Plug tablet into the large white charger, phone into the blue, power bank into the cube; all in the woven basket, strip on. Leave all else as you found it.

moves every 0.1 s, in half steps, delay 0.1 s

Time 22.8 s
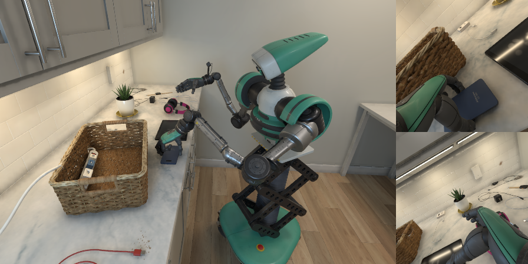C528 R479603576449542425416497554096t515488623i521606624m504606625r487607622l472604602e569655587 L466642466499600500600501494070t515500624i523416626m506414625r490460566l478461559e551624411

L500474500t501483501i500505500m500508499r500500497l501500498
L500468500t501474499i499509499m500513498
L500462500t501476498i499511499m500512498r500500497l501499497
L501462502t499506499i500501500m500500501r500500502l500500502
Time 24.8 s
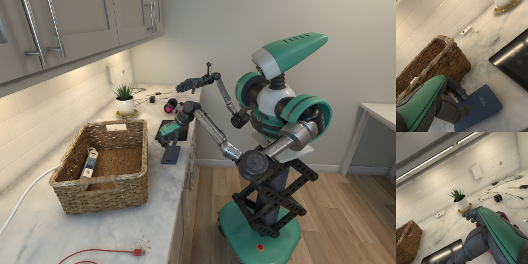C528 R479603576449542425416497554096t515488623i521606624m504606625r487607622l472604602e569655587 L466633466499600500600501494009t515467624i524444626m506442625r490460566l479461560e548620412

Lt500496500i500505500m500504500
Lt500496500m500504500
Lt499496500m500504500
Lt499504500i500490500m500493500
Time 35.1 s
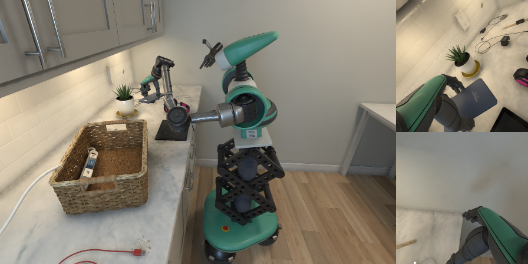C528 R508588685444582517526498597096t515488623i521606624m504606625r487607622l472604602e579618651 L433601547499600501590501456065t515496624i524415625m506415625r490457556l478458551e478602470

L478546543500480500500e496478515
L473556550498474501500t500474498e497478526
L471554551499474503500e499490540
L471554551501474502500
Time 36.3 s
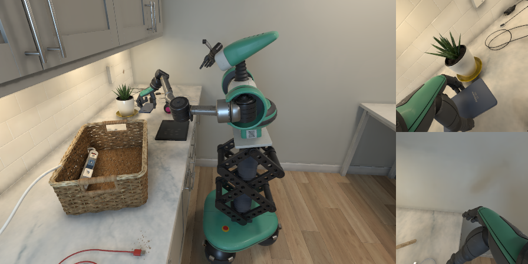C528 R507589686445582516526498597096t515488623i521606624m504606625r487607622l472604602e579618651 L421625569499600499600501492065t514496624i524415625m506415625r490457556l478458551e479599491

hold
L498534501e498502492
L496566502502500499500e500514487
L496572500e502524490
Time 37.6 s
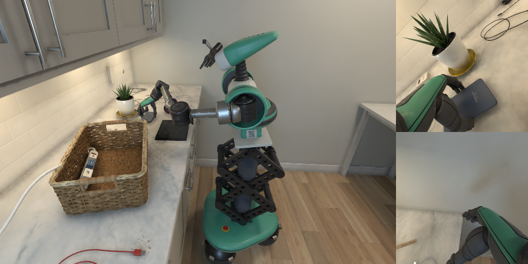C528 R508589686445582516526498597096t515488623i521606624m504606625r487607622l472604602e579618651 L420641569499600499600501492065t514496624i524415625m506415625r490457556l478458551e479604489

L500510500
hold
L502502499
hold
hold
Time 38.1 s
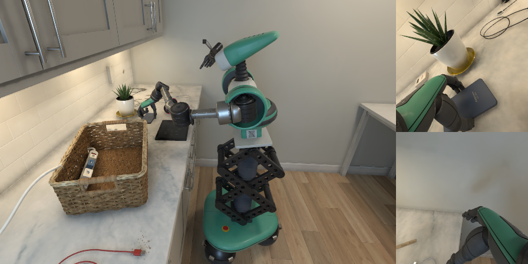C528 R508589686445582516526498597096t515488623i521606624m504606625r487607622l472604602e579618651 L420643569499600500600501492065t514496624i524415625m506415625r490457556l478458551e479605489

Lt501487500i499506500m500506499
L500500500t500499500i500500501m500500501
Lt500501500i500499500m500499500
L501498502t500501500i500499500m500498500
L500494500t500501500i500498500m500498500
L500482500t500502500i500497500m500497500
L500450500t500507500i500491500m500492500r500500503l501502502
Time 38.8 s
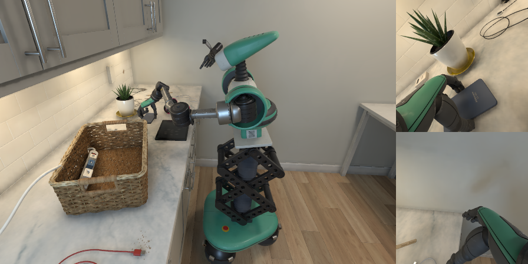C528 R508589686445582516526498597096t515488623i521606624m504606625r487607622l472604602e579618651 L420642569499600499600501492071t514498624i524413626m506412625r490457556l478458551e479604489

L500420500t500505500r500501504l500501502
L500404500t501502500i500495500r501503505l501502506e497448508
L500404500r500502506l500500504e497426503
L502404499t500498500r500500504l500501502e499412503
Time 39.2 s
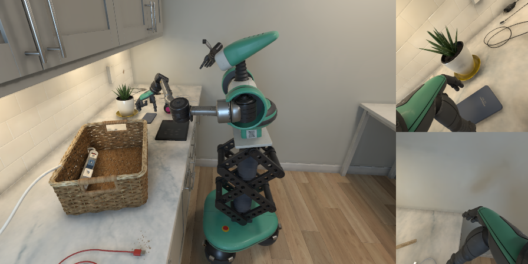C528 R508589686444582516526498597096t515488623i521606624m504606625r487607622l472604602e579618651 L420625569499600500600501492083t515503624i524405626m506405625r490459561l478460555e478593491

L499404498t500499500r500499503l500500502e506408504
L499404498r500500502e512408508
L500410500e518412511
L502444499r500501501l500500502
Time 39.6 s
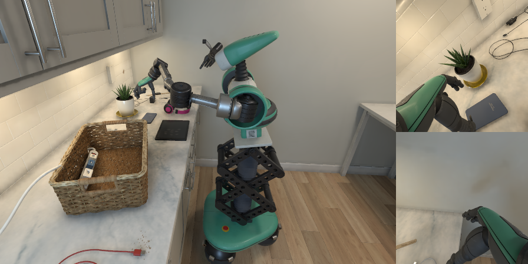C528 R508589686445582516526498597096t515488623i521606624m504606625r487607622l472604602e579618651 L420605569499600500600501492082t515502624i524405626m506405625r490459565l478460558e481574492

L500476500r500500501
hold
L497500499498498501500l501501501
hold
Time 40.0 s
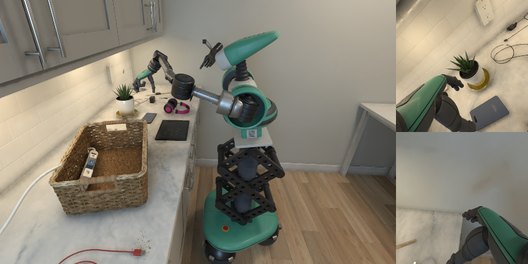C528 R508589686445582516526498597096t515488623i521606624m504606625r487607622l472604602e579618651 L420600569499600500600501492082t515502624i524405626m506405625r490460566l478460559e481572493

L502500499500500500500
hold
hold
hold
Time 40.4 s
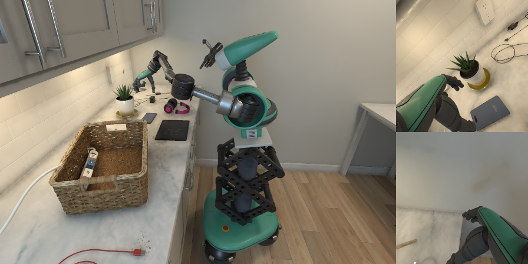C528 R508589686444582516526498597096t515488623i521606624m504606625r487607622l472604602e579618651 L420600569499600499600501493082t515502624i524405626m506405625r490460566l479461560e481572492

B500504500
B499511500
B498519500
B498526500
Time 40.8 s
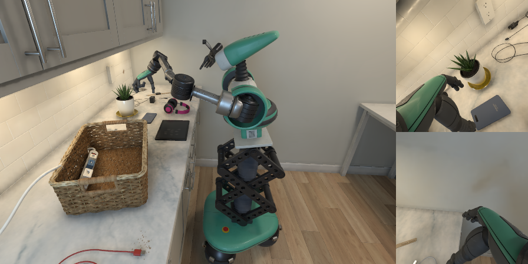C528 R508589684445582516526498597096t515488623i521606624m504606625r487607622l472604602e579618649 L420600567499600499600501493082t515502624i524405626m506405625r490460566l479461560e481572491

B497534500
B496541500
B496547500
B496552500
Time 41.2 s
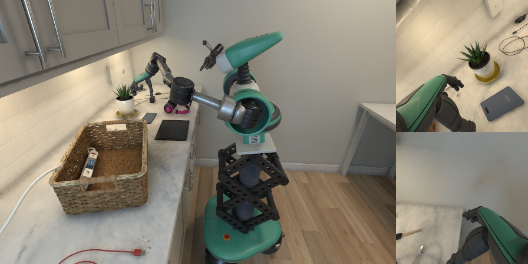C528 R508589668445582516526498597096t515488623i521606624m504606625r487607622l472604602e579618636 L420600551499600499600501493082t515502624i524405626m506405625r490460566l479461560e482572477

B495557500
B495560501
B495563501
B494566500
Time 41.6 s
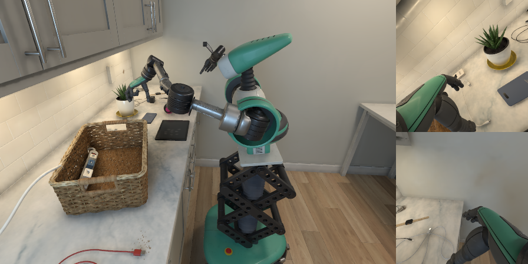C528 R507589639444582516525498597096t515488623i521606624m504606625r487607622l472604602e579618605 L420600523499600499600501493082t515502624i524405626m506405625r490460566l479461560e482572446

B494567500
B494567500
B494566500
B494565500
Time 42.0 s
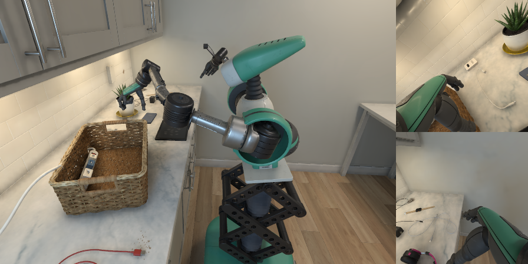C528 R508588610444582516525498597096t515488623i521606624m504606625r487607622l472604602e579618576 L420600494499600500600501493082t515502624i524405626m506405625r490460566l479461560e482572417

B495562500
B495558500
B496553500
B496548501
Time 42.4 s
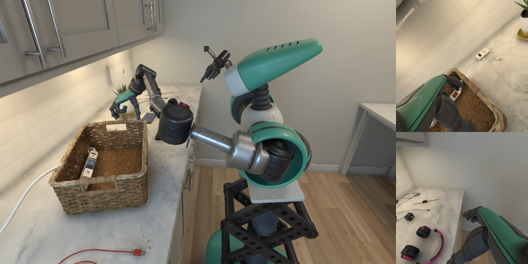C528 R508588585444581517525498597096t515488623i521606624m504606625r487607622l472604602e579618551 L420600468499600500600501493082t515502624i524405626m506405625r490460566l479461560e482572392

B496543501
B496536500
B498529500
B498522500
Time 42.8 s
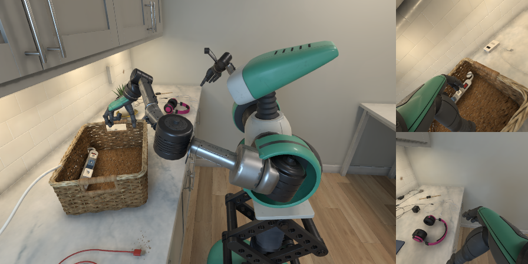C528 R508588570444581517525498597096t515488623i521606624m504606625r487607622l472604602e579618538 L420600453499600500600501493082t515502624i524405626m506405625r490460566l479461560e482572379

B499514500
hold
hold
L501500506
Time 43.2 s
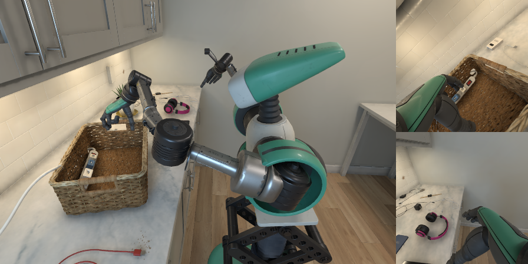C528 R508588566444582516525498597096t515488623i521606624m504606625r487607622l472604602e579618532 L420600449499600500600501493082t515502624i524405626m506405625r490460566l479461560e482572373

hold
hold
hold
hold
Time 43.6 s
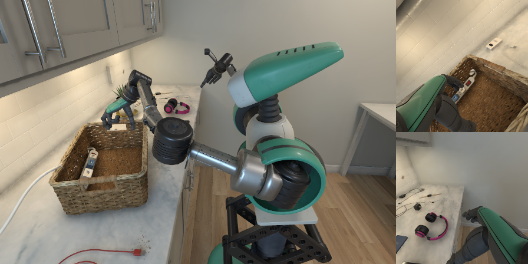C528 R508588566444582516525498597096t515488623i521606624m504606625r487607622l472604602e579618532 L420600449499600500600501493082t515502624i524405626m506405625r490460566l479461560e482572373

hold
hold
hold
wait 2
Lt500502500i498497500m499511499
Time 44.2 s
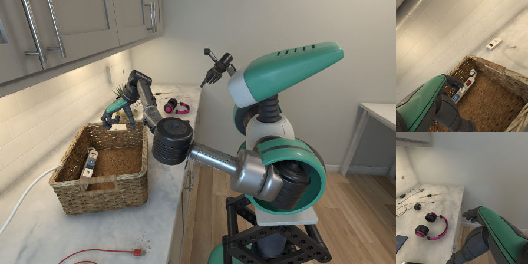C528 R508589566444582516525498597096t515488623i521606624m504606625r487607622l472604602e579618532 L420600449499600499600501493082t515502624i524405626m506405625r490460566l479461560e482572373

Lt500506500i495493499m499535485
Lt500509499i493491498m500548462
Lt500508499i493493498m501537455
Li496496499m501517465
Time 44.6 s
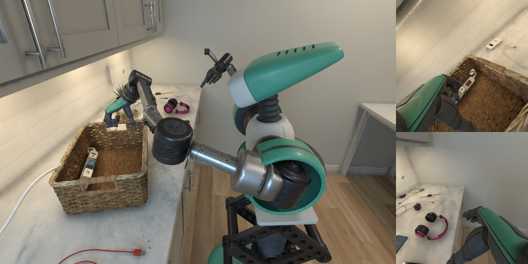C528 R508589566444582516525498597096t515488623i521606624m504606625r487607622l472604602e579618532 L420600449499600499600501493072t515509624i518397624m505448600r490460566l479461560e482572373

hold
Lm500501494
hold
R498500496500496500500 L504500480500506500500t500491501i500505501
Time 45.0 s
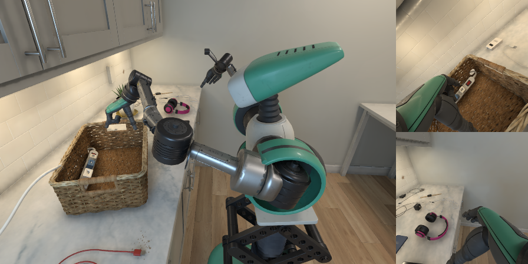C528 R508589566444582516525498597096t515488623i521606624m504606625r487607622l472604602e579618532 L420600449499600499600501493072t515512623i515394624m506456574r490460566l479461560e482572373

R493500490500488500500 L511504438500520500500t500485502i500510502
R488498484500480500500 L518508401502532499500t500485499i500511501
R485496478500478500500 L520508387502536499500t500488494i500513497
R486498480500478500500 L521508389502536499500t500489487i500512491e509526363
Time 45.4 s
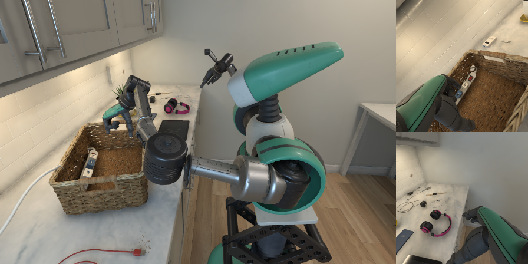C528 R505589563443582509514498599096t515488623i521606624m504606625r487607622l472604602e579619531 L423601432498600500596502474048t515495623i515408625m506456574r490460566l479461560e479576350

R486500484499478503500 L523508392500536500500t501489484i500513484e522520373
R487502486499478503500 L521508393500536500500t501491488i501511486
R488500484500478500500 L521506393501538497500t501489493i501510491
R487500482500478500500 L522510391501538497500t501490498i501510497
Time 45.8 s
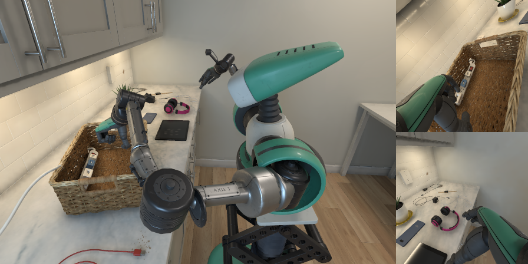C528 R502589559442581499497499600096t515488623i521606624m504606625r487607622l472604602e578621531 L428603410498600501586503449027t516482607i516424608m506456574r490460566l479461560e486582324

R485498483498478501500 L519508390502536499500t501495499i501506499
R485500483498478501500 L520508391500536500500t501497500i501505500
R486500484500478500500 L520508391499536498500t500499500i500501500
R486500484501478502500 L520508391501536497500t499500499i500505498m500500499r500500499l500499499e559514437
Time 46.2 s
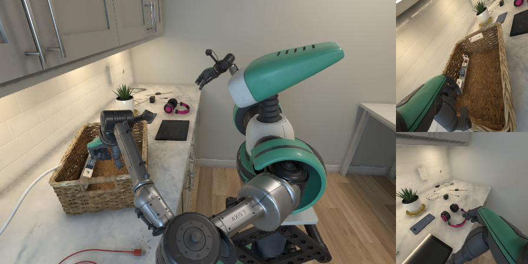C528 R499589555442581489481499598096t515488623i521606624m504606625r487607622l472604602e577622531 L433605387498600502570503429017t517476607i517431608m506456574r490460566l479461560e497588306

R485500483501480502500 L518508392502536499500t499501500i500503500m501500500r500501500e562510443
R485500483498480501500 L518506392502536499500t500497500m500500501r500501500
R485500483498478501500 L520508391500536500500t501496499i501503499m500500499r500500499
R486500484500478500500 L520508391500536500500t501499500i500500501m499500500r500499500l500501501
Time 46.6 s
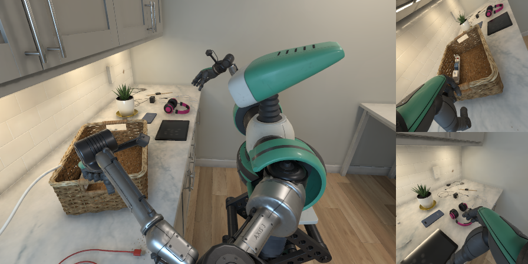C528 R496589551444580481468500595096t515488623i521606624m504606625r487607622l472604602e577622531 L436607367498600504552504415014t516475606i517434608m506457574r490460566l479460559e507590297

R486500484500478500500 L518508392501536497500t500499500i500502500
R485500483498478501500 L518508392501536497500t500495498i500506498m500500499r500500499l500500499
R485500483499478503500 L518508392500536500500t500499500i500501500m500500501r500500501l501500500
R483500483501478502500 L520510391500536500500i499498501
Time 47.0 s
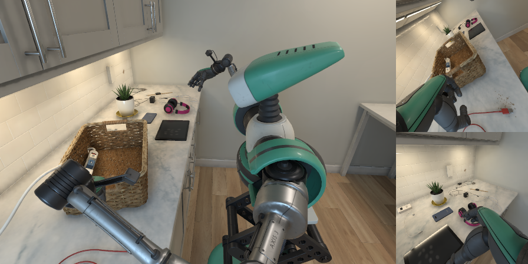C528 R493589547448580470451500587096t515488623i521606624m504606625r487607622l472604602e575622531 L441609342498600505524505403008t517470605i518438606m506457573r490460565l479461559e518592291

R485500483500478500500e502494504 L518516392499534498500i499496501r500500501l500500501
R485500483500478500500 L518526397499530498500e511500495
R483500483498478501500 L517542404499524498500e513500494
R483500483498478501500 L516558411499518498500e515502493
